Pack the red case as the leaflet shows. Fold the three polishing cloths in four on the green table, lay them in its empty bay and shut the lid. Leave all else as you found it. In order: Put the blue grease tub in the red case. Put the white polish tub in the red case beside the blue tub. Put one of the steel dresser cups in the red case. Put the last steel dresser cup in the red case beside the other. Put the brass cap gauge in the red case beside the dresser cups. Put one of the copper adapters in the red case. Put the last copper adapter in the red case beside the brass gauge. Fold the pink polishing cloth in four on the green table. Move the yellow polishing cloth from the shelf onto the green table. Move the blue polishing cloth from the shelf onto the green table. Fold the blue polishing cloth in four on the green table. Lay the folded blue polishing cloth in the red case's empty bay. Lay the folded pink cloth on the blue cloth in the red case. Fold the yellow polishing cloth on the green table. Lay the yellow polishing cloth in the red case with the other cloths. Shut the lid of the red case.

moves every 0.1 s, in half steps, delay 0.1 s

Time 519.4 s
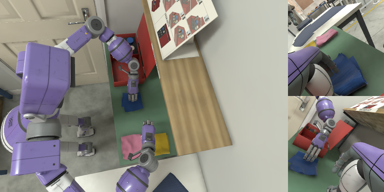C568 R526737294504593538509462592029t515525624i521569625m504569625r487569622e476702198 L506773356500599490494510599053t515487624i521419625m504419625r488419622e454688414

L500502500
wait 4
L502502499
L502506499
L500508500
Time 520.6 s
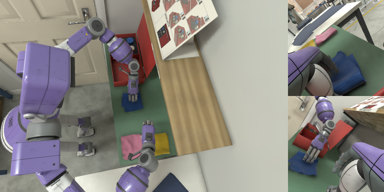C568 R526737294504593538509462592029t515525624i521569625m504569625r487569622e476702198 L506775356500599490494510599053t515487624i521419625m504419625r488419622e455689414

L500506500498502499500
L500506500
L500500500500500500500
hold
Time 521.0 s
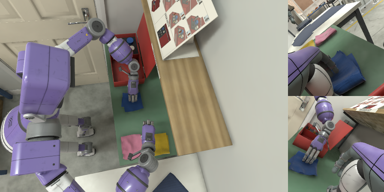C568 R526737294504593538509462592029t515525624i521569625m504569625r487569622e476702198 L506776356501599490494510599053t515488624i521419625m504419625r488419622e455689414

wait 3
Lt500499500
hold
L498504501
L500506500502500501500
L499508498504500501500
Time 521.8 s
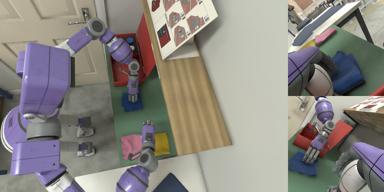C568 R526737294504593538509462592029t515525624i521569625m504569625r487569622e476702198 L506776356501599490494510599052t515487624i521419625m504419625r488419622e455689413

L499508498506500500500
L498506499506500500500
L499506498506500500500
L500506500504500501500
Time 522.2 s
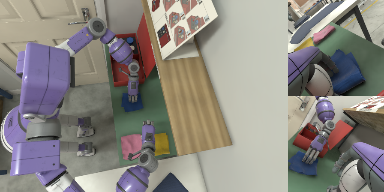C568 R526738294504593538509462592029t515525624i521569625m504569625r487569622e476702198 L506776356501600495494505600052t515487624i521419625m504419625r488419622e456687412

L500506500502500501500
hold
hold
L498504501500500500500t500501500
